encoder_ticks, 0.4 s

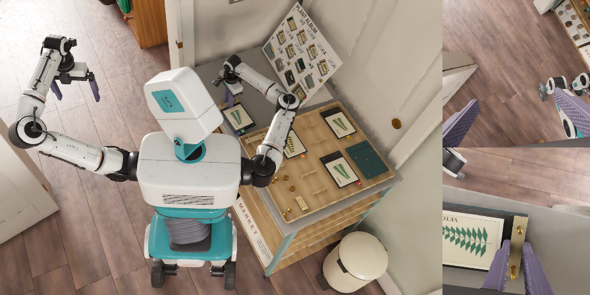R joints 89 25 -91 73 -91 88 -72, 554 -142 25, 0 0 -100, 86 51 0, 21. L joints 11 134 4 98 136 -98 9, 324 433 313, 0 0 -100, 0 -100 0, 128. Torso joints 314. Base. Camera -583 -67 1476, 52 -3 -85, 2 -100 4
3057,2330,1017,2880,1015,3054,1227,21,2168,3572,2098,3159,3591,930,2146,128,314,0,0,2048

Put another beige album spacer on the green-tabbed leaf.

3056,2330,1017,2878,1015,3053,1226,36,2167,3572,2099,3159,3592,930,2146,128,314,0,0,2048
